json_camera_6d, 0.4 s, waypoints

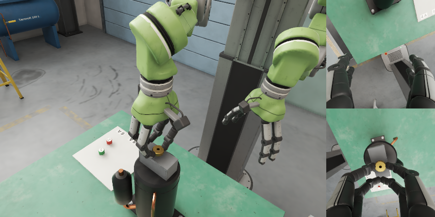R -21 81 505, -6 79 61, -79 34 -51, 19, tips 18 -17 146, 18 18 146, -18 6 142, -18 -6 142. L 231 79 608, -16 78 61, -42 -61 67, 126, tips 18 74 147, 18 -74 147, -18 -74 147, -18 74 147. Base. Camera 659, 5 -79 -61
{"right": {"position": [-0.021, 0.081, 0.505], "rotation": [0.616, 0.511, -0.599, -0.786, 0.344, -0.514], "gripper": 0.019, "thumb": [0.018, -0.017, 0.146], "index": [0.018, 0.018, 0.146], "middle": [-0.018, 0.006, 0.142], "ring": [-0.018, -0.006, 0.142]}, "left": {"position": [0.231, 0.079, 0.608], "rotation": [-0.891, 0.151, -0.427, -0.424, -0.610, 0.669], "gripper": 0.126, "thumb": [0.018, 0.074, 0.147], "index": [0.018, -0.074, 0.147], "middle": [-0.018, -0.074, 0.147], "ring": [-0.018, 0.074, 0.147]}, "base": [0.000, 0.000, 0.000]}

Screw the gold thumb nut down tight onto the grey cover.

{"right": {"position": [-0.007, 0.080, 0.508], "rotation": [-0.285, 0.577, -0.766, -0.957, -0.214, 0.195], "gripper": 0.004, "thumb": [0.018, -0.003, 0.140], "index": [0.018, -0.002, 0.139], "middle": [-0.018, -0.002, 0.139], "ring": [-0.018, 0.000, 0.140]}, "left": {"position": [0.231, 0.078, 0.608], "rotation": [-0.892, 0.151, -0.427, -0.424, -0.609, 0.670], "gripper": 0.126, "thumb": [0.018, 0.074, 0.147], "index": [0.018, -0.074, 0.147], "middle": [-0.018, -0.074, 0.147], "ring": [-0.018, 0.074, 0.147]}, "base": [0.000, 0.000, 0.000]}
